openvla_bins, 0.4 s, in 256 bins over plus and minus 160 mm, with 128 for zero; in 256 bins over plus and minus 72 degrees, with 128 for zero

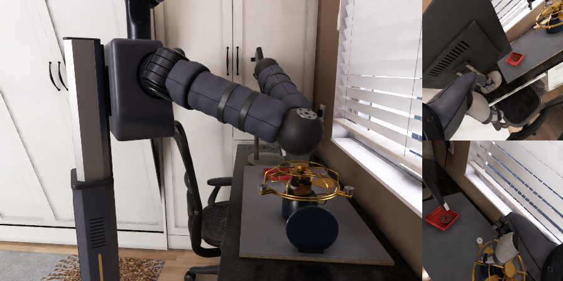R 254 -33 964, -2 93 38, 97 -8 25, 44, tips 15 6 125, 15 87 126, 6 44 74, -10 40 66, -21 39 59. L -45 -183 1351, 2 97 23, -100 0 8, 56, tips 15 -11 125, 24 -82 125, 6 -82 125, -10 -40 66, -22 -39 59. Base. Camera 454, -2 -97 -23

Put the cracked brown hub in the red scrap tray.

139 98 85 116 115 121 116 128 128 128 128 128 128 128 128 128 128 128 128 128 128 128 128 128 128 128 128 128 150 128 128 128 128 128 128 128 128 128 128 128 128 128 128 128 128 128 128
